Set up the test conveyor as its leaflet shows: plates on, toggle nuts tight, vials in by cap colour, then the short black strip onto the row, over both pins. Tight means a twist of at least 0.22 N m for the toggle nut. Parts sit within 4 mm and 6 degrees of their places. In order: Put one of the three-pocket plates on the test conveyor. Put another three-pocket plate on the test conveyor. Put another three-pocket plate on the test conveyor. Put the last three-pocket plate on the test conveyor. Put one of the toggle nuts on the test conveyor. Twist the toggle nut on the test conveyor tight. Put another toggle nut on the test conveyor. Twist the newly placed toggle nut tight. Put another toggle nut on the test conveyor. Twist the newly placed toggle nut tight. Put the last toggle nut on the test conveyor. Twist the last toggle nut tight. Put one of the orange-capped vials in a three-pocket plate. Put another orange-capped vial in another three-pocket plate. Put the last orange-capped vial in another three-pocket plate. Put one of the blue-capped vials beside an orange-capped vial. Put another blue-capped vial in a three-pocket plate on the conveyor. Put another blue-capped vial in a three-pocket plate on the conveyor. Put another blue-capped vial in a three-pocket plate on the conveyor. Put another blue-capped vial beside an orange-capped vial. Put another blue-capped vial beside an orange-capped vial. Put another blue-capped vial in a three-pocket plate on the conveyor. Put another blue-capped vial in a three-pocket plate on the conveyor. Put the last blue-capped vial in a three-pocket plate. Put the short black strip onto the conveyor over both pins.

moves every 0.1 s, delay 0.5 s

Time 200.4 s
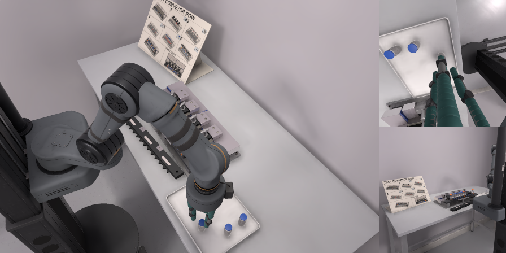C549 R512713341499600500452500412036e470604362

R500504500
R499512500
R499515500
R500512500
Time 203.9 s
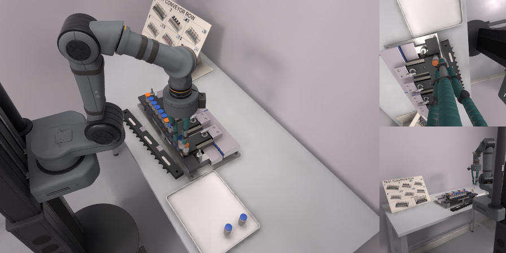C549 R493687405501600499452499412021e438595399

R499505501501500500500
hold
hold
R499503501
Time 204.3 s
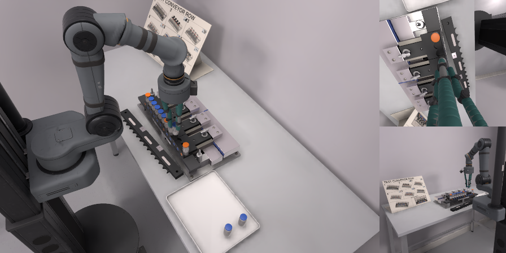C549 R489695420500600499452499412021e440595406

R498507503
R499510503
R500510501
R500510499
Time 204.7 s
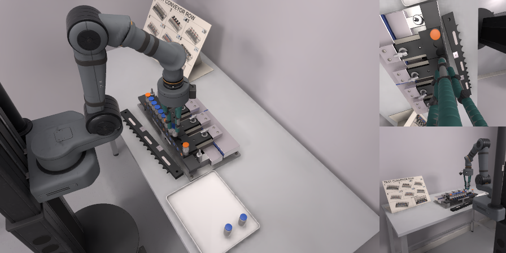C549 R489697421500600500452500412021e440595406

R500509499
R500505500
hold
hold
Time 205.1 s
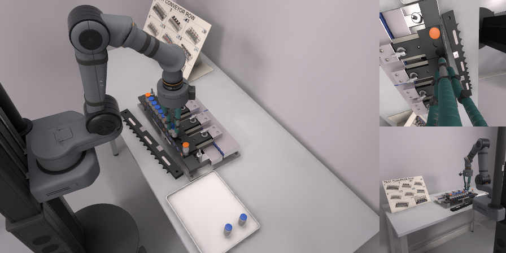C549 R488700422500600500452500412021e442595407

R500501500500500500510
R500501500500500500509
hold
hold
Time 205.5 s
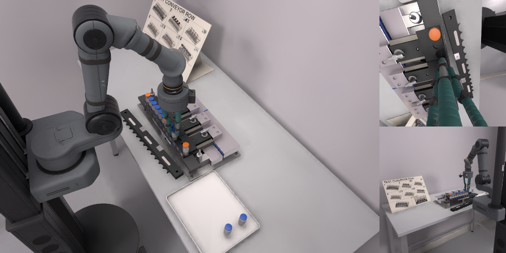C549 R488703422500600500452500412021e443595407

hold
hold
R504489494
R511479486500500500506
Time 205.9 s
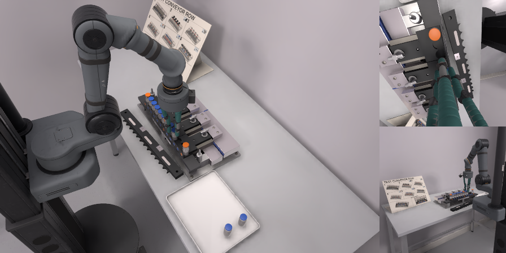C549 R488703422500600500452500412029e443595407

R522481471
R531490458
R537498451
R537502450
R536504450
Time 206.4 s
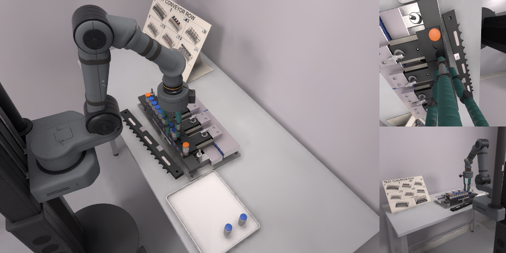C549 R489700420500600500452500412030e442595405

R536505451
R536506451
R537508451
R536509451
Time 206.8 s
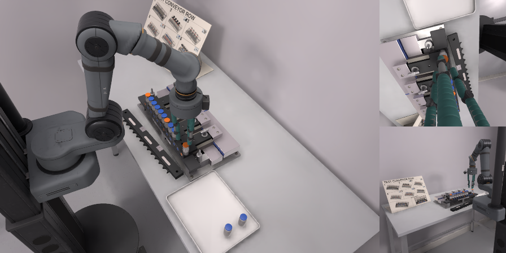C549 R503697403500600500452500412036e453596397

R536511452
R535512452
R535514453
R532516458
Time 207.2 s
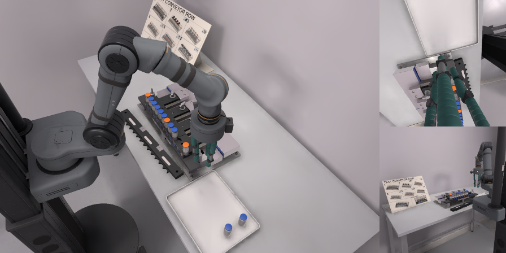C549 R518699382499600500452500412036e468601385

R528517464
R521518473
R514518483
R508511492
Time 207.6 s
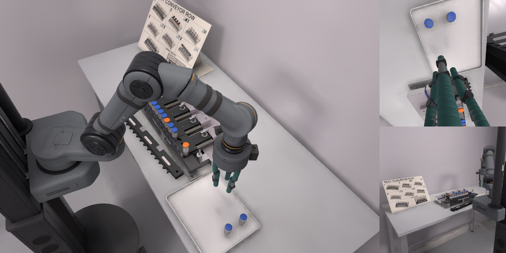C549 R533703361499600500452500412036e482610372

hold
hold
R500500501
hold
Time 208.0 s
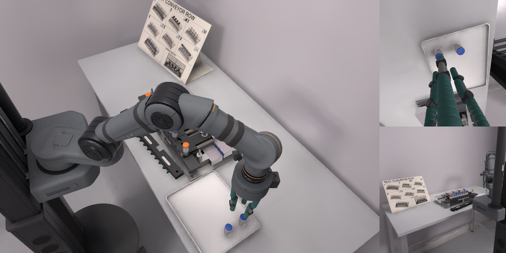C549 R543711347499600500452500412036e491621363

hold
R501508500
R501515500
R501515500
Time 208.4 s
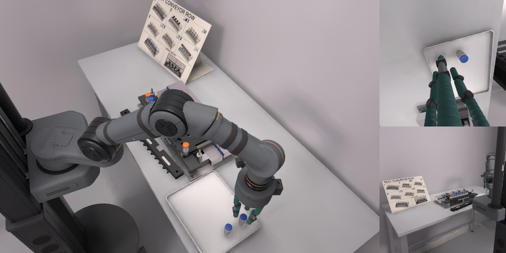C549 R544713346500600500452500412036e492621363

R501509500
R500504500
hold
hold
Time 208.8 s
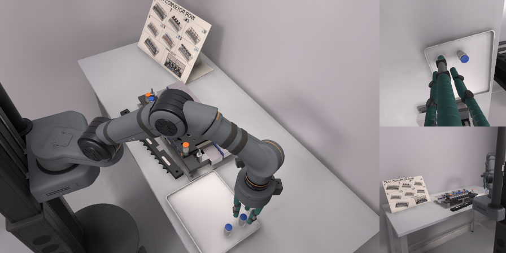C549 R545715346500600500452500412036e493622363

R500500501500500500481
hold
hold
hold
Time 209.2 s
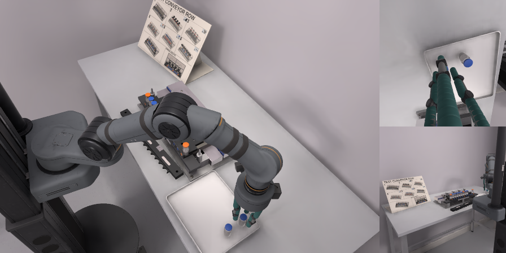C549 R545719346500600500452500412036e493623362

hold
hold
hold
hold
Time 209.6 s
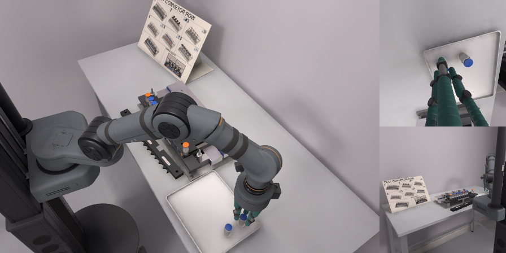C549 R545719346500600500452500412021e493623363

R497483503
R493467508
R485457521
R476458532
R470462539
R467467543
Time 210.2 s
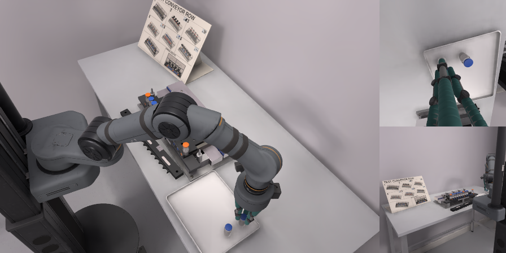C549 R545718346500600500452500412020e492622363

R465472546
R464476547
R463479549
R463483549
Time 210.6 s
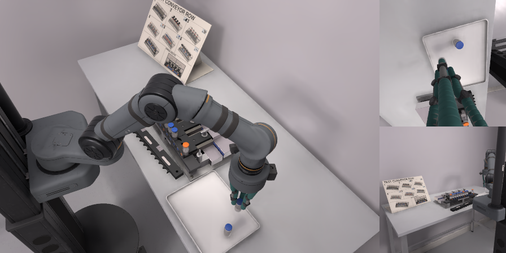C549 R537701356502600499452500412020e480609372

R462487550
R462491551
R461497551
R462504550
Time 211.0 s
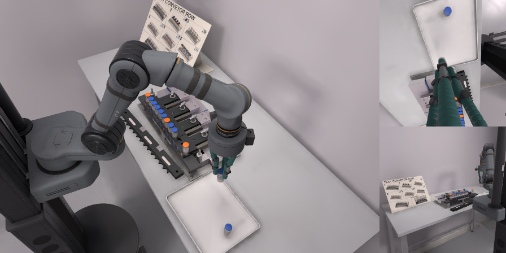C549 R523689375502600499452500412020e464599385

R467515544
R473524535
R483528522
R492526511
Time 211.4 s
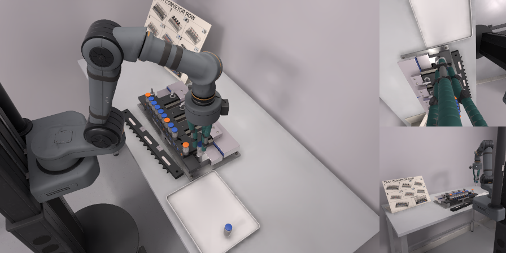C549 R507684397501600499452500412020e447595396

R497516503
hold
hold
hold
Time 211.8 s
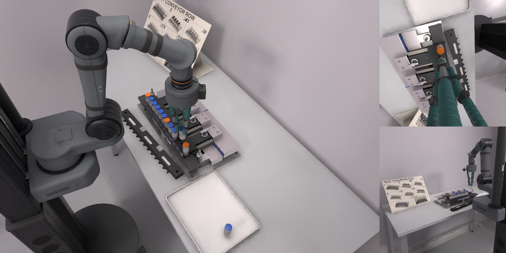C549 R493692414500600499452499412020e441595403

R499504502
R498508504
R498510503
R500510501
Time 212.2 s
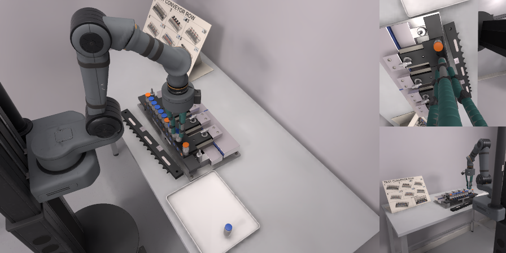C549 R492697415500600500452500412020e442595403

R500510500
R500509500
R500506500
hold
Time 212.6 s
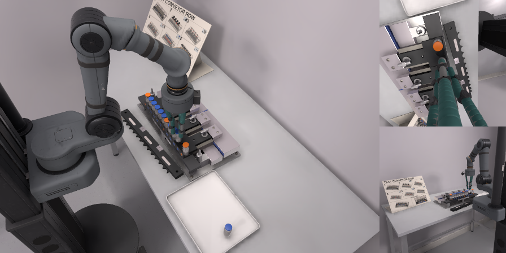C549 R492699416500600500452500412020e444595404

hold
R500501500500500500510
hold
R500501500
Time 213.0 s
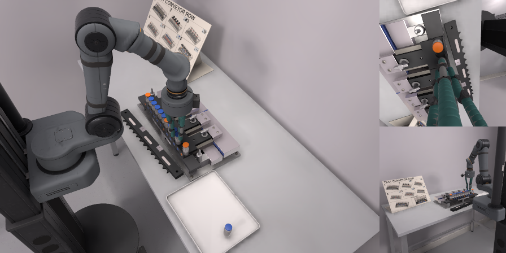C549 R492703416500600500452500412020e446595405

hold
hold
hold
R504488492
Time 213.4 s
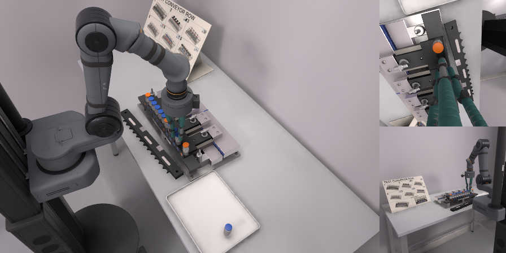C549 R492703416500600500452500412023e446595405

R509477482500501500509
R517481465500503500500
R524491451500505500500
R529499443500507501500
R529503441500508501500
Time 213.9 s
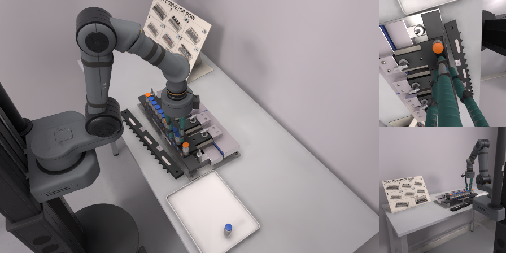C549 R492703416500600500452500412030e445595404

R528506442500508500500
R528507443499508499500
R528508443499509499500
R528510443499509499500
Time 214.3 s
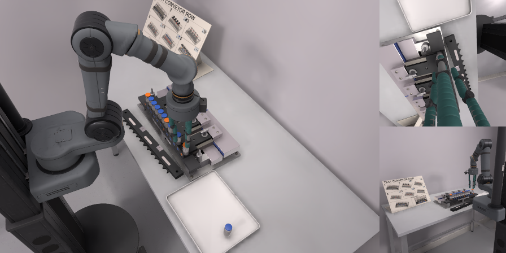C549 R500696400501600500448500415039e450595395

R528513443499508499500
R527515444500507499500
R525517449500507499500
R522518456499506499500
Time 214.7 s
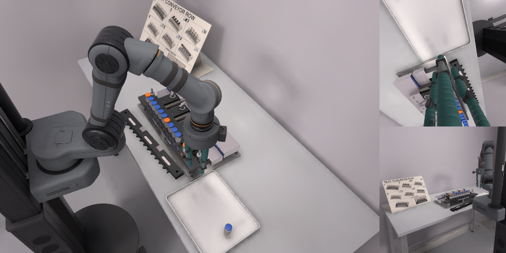C549 R512699375499600500438500422039e463599383

R517519469
R511519480499502498500
R506512491
R502504497
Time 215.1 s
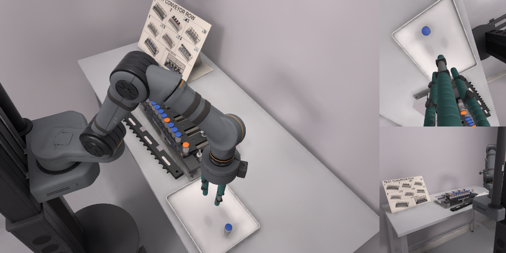C549 R524704351499600501429500430039e476607367

hold
hold
hold
R500508500
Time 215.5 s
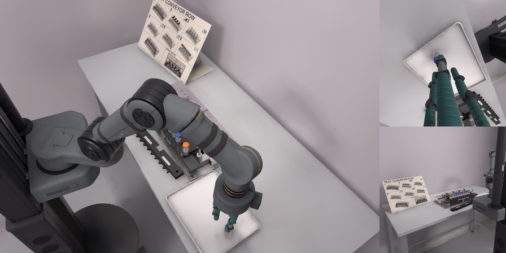C549 R530712339499600501425500434039e482613360

R499515500
R499515500
R500509500
R500504501
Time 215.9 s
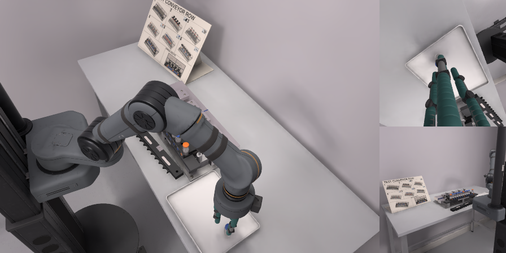C549 R530713338500600500425500434039e482613360

hold
hold
R500500500500500500484
hold
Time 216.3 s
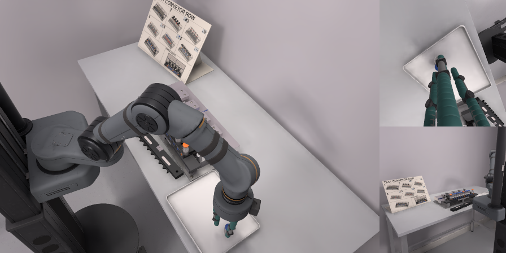C549 R530718338500600500425500434039e484615359

hold
hold
hold
hold
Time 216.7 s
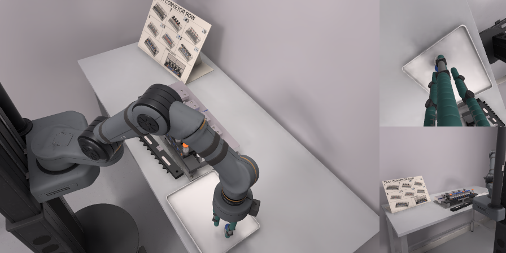C549 R530718339500600500425500434039e484615360

R500500500500500500497
hold
hold
hold
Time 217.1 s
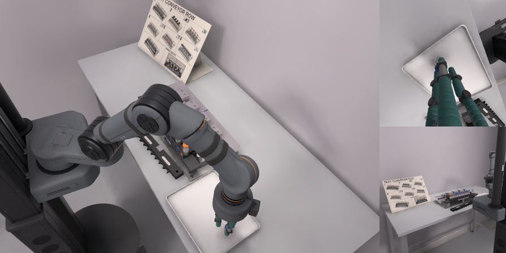C549 R530718339500600500425500434026e484615360

hold
R498483504
R495467510
R488458524
R481460537
R477465547
R474471551
R473476553
R472479554
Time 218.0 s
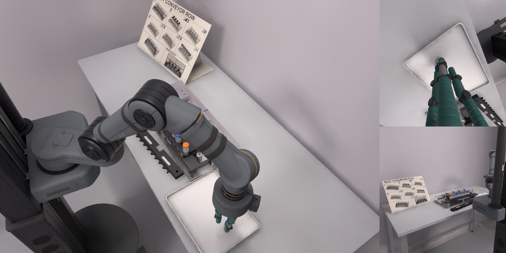C549 R528709342501600500425500434026e478609364

R471482556e467489528
R471484556
R471487557
R471490557
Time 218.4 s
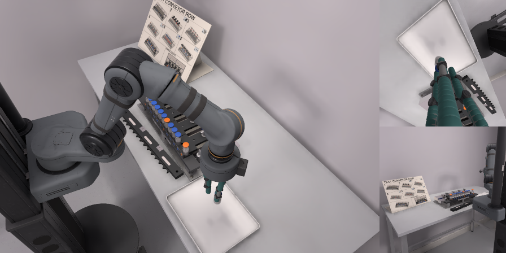C549 R518695361501600500425501434026e463599379

R473495554
R476499548
R481505537
R487509526
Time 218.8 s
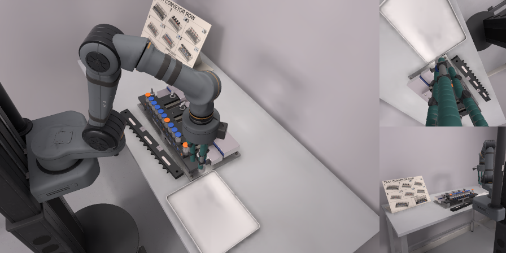C549 R506688385502600499425501434026e448595392

R493508513
hold
R500500500
hold
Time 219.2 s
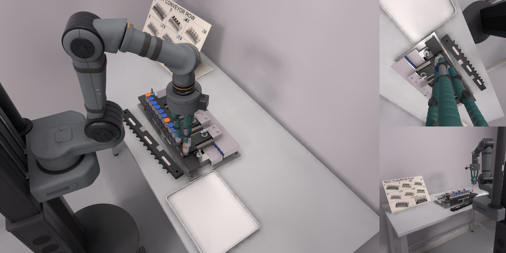C549 R495686406501600499425500434026e439594400

hold
hold
R500502500
R501504500
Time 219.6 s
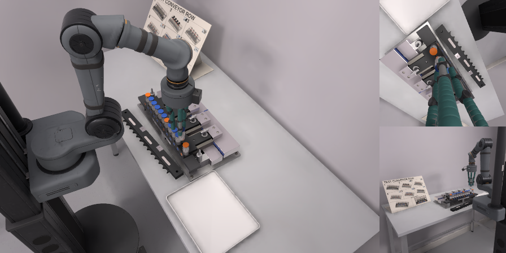C549 R493689411500600500425500434026e438594401

R500511501
R500518501
R500522500
R500521500
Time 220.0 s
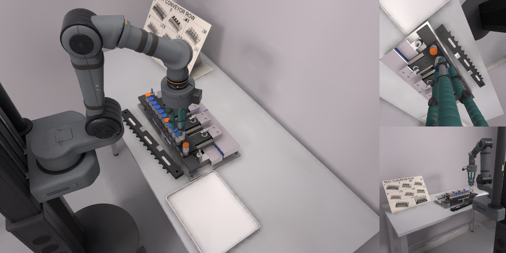C549 R493689411500600500425500434026e439594401

R500517500
R500512500
R500510499
R500509499
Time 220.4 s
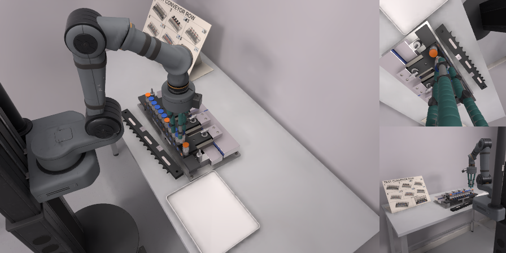C549 R493696411500600500425500434026e442595402

R499506500
hold
hold
hold
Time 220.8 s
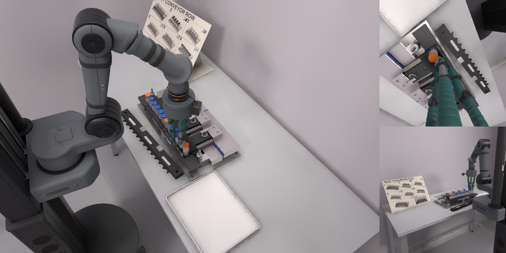C549 R493702411500600500425500434026e445595403

R500501500500500501507
hold
R500501500500500500500
hold
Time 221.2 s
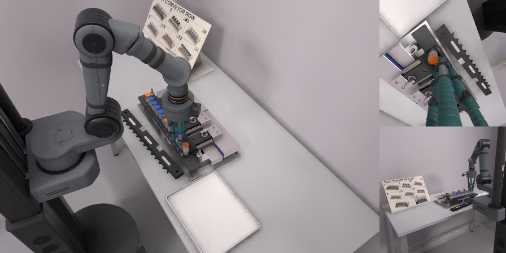C549 R493703411501600500425501434026e445595403

hold
hold
hold
R495486505500499500500
R488473513500496500537
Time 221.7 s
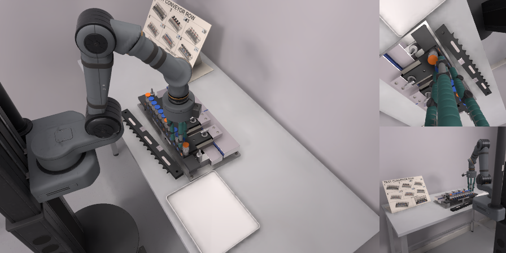C549 R493703411500600500425500434033e446595403

R474475526500491500500
R461485538500486501500
R455495544499481501500
R453501545500478501500
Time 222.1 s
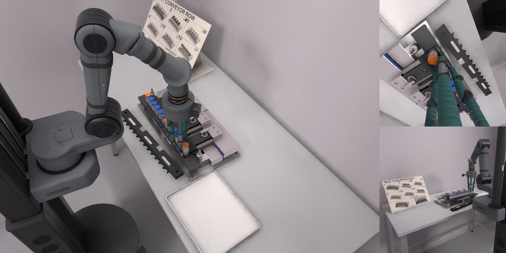C549 R492701412500600500426500433033e444595403

R453506544500477501500
R453509544500476501500
R453514545500475501500
R454518544501475501500
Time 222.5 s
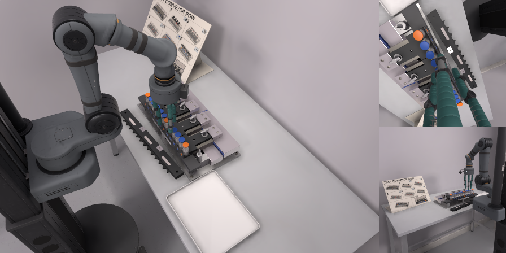C549 R478694426501600500440500420054e429595406

R457524541501477501500
R460528537501479501500
R471525527501485501500
R484519516501491501500e507501518
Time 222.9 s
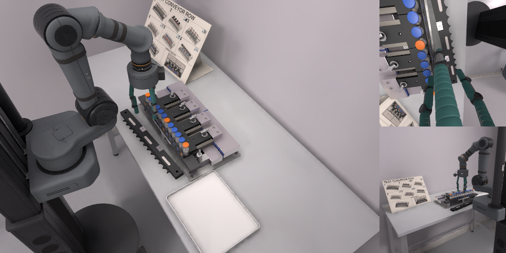C549 R458698445501600499471499404070e421595410

R491515509502494501500e515501511
R492515508502495501500e520502509
R491517508501495500500e517503513
R492522507501495500500e515506518
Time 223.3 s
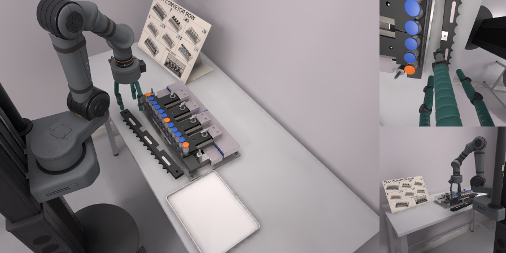C549 R442708460501600498500498400070e421595423

R495525505501495501500e515508522
R498518502e510507515
R500506500501499501500e505503504
hold
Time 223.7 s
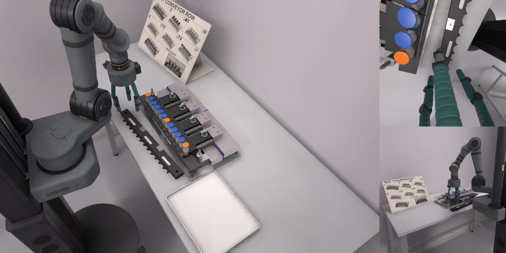C549 R438715464501600499509499400070e428596429

R500500500
hold
hold
R502503501
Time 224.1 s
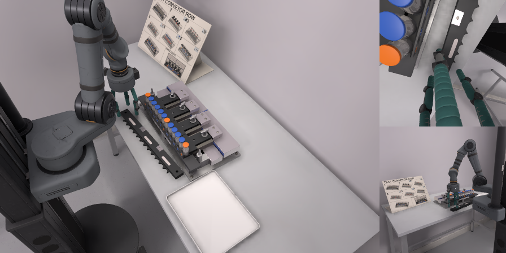C549 R437722465500600499514499401070e431598436

R503507502500499500500
R502512502e506506510
R501514501e507507510
R501511499e505506508
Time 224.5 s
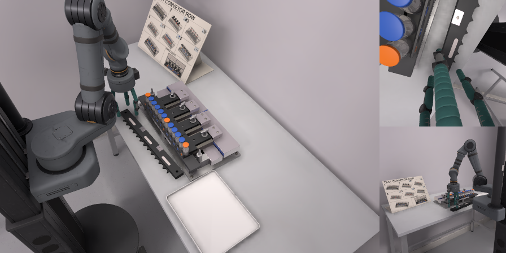C549 R437722465500600500514500401070e432598436

R500507500e503504506
R499504500e501503503
R500502500e501501500
hold
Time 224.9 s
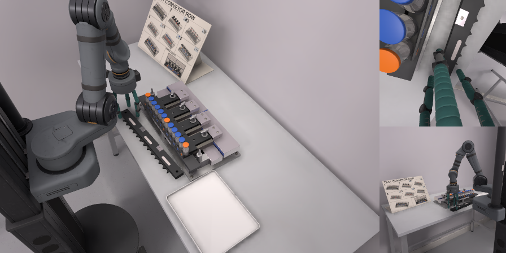C549 R438727466500600500514500401070e434600440

R500500500500500500460
R500500500500500500460
R500500500500500500460
R500500500500500500460
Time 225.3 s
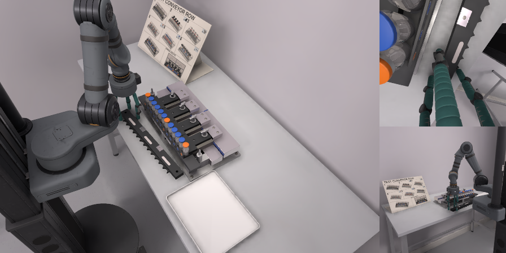C549 R438729466500600500514500401070e435602442

R500500500500500500460
R500500500500500500490
R500500500500500500490
R500500500500500500490
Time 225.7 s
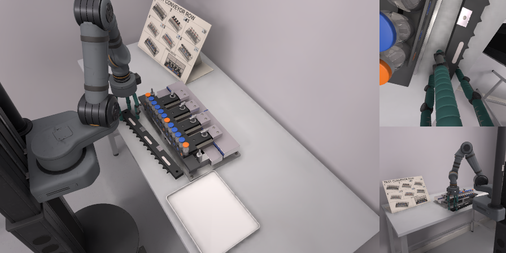C549 R438729466500600500514500401056e435602442

hold
hold
R500488500
R500476501e498490474
